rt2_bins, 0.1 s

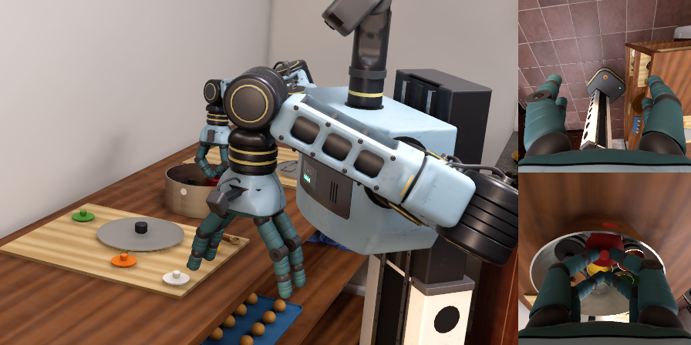R 56 -749 859, 8 11 -99, -78 63 0, 9, tips 18 -13 130, 19 13 130, -19 5 127, -19 -5 127. L 402 347 1108, -1 0 -100, 63 -78 0, 112, tips 19 66 131, 19 -66 131, -19 -66 131, -19 66 131. Base. Camera 765 1210 1536, -38 -87 -30, -92 38 6

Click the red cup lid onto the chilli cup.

0 128 128 125 128 128 128 255 128 128 128 128 128 128 128 128 128 128 128 128 128 128 128 128 128 128 0 128 128 128 128 128 128 128 128 128 128 128 128 128 128 128
